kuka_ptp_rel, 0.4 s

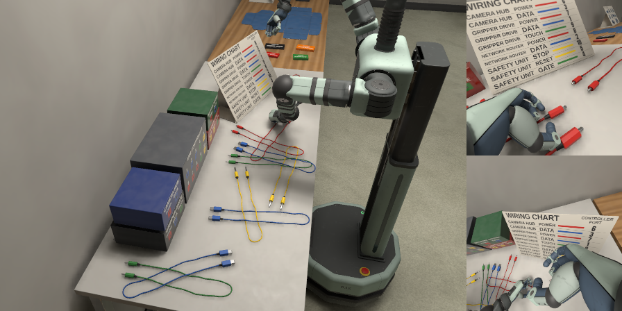R joints 151 14 -43 94 -65 -40 64, 476 -309 1148, -10 84 -53, 65 -34 -68, 14, tips 14 20 91, 14 58 92, 5 37 62, -8 34 56. L joints 90 -4 40 96 -2 33 -15, 402 -158 808, -20 -53 -82, -94 35 1, 15, tips 14 -20 90, 14 -59 91, 5 -37 62, -8 -33 56. Torso joints 761. Base. Camera 280 1350 1867, 17 -74 -65, -98 -22 -1

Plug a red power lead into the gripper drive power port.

R: PTP_REL {A1 -0.02, A2 0.03, A3 0.02, A4 -0.06, A5 0.00, A6 -0.02, A7 0.03}
R: GRIP(14.3)
L: PTP_REL {A1 -0.87, A2 -0.23, A3 -0.61, A4 -0.77, A5 -0.77, A6 0.02, A7 -0.50}
L: GRIP(14.9)
